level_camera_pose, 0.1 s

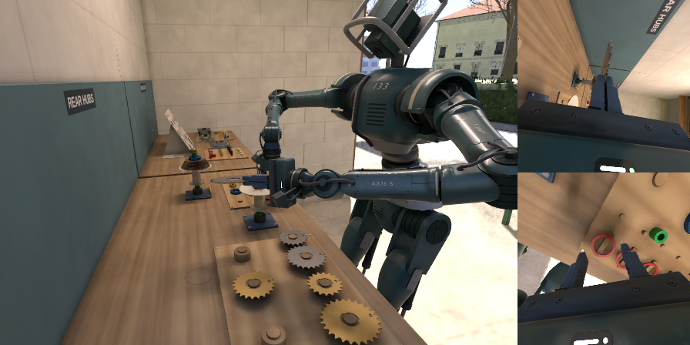R 43 405 1088, -1 100 0, -86 0 52, 55. L -31 244 714, -85 11 52, -3 -99 15, 2. Base. Camera 453, -1 30 95, 100 2 0
R511601522499600500414500552055 L492561428415511552497401515002 B500500500

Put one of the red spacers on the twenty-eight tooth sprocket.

L496559440416508554498401512000
